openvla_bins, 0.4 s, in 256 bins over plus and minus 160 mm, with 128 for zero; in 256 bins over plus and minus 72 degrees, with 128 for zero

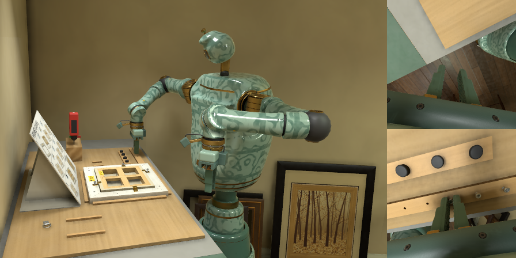R -294 113 1839, -5 97 22, -34 -22 91, 9. L 50 174 1085, -5 97 22, 34 -19 92, 24. Base. Camera 1450, 5 -97 -22

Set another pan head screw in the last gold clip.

129 123 127 128 128 128 0 128 128 128 128 128 128 55 128 128 128
